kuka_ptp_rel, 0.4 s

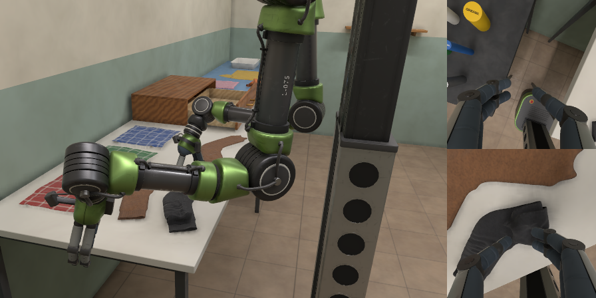R joints 7 -15 106 39 -78 106, 395 -190 68, 2 1 -100, -46 -89 -2, 32, tips 0 -25 146, 12 24 147, -12 24 147. L joints 36 -3 108 43 -105 77, 434 373 150, 20 6 -98, 26 -97 0, 34, tips 0 26 145, 12 -25 147, -12 -25 147. Torso joints 751. Base. Camera 21 938 642, 20 -91 -37, -97 -23 3

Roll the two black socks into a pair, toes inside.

R: PTP_REL {A1 -4.50, A2 1.89, A3 -4.53, A4 -3.22, A5 1.51, A6 -0.17}
R: GRIP(31.1)
R: SET_middle({middle_x 0.0, middle_y -1.2, middle_z -0.1})
L: GRIP(34.0)
